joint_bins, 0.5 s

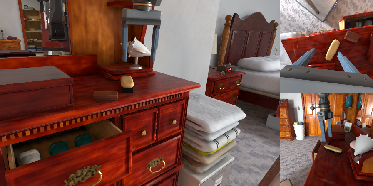R joints 40 18 106 -4 51 25, 487 -379 961, 4 -11 -99, 88 47 -2, 101. Torso joints 563. Camera 389 322 1055, 12 -94 -32, -99 -14 4

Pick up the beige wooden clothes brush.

118 154 116 116 112 198 201 128
